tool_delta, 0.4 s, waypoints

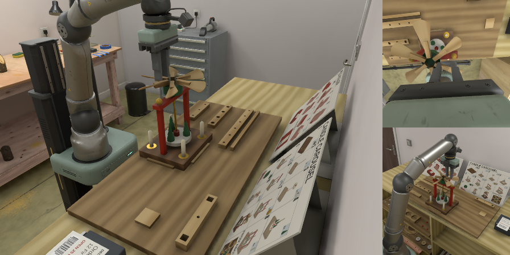R -81 240 740, 2 100 2, -48 2 -88, 23. Base. Camera 1381, -1 48 88, 100 1 0

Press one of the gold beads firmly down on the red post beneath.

R500525528501499500500 B500500500
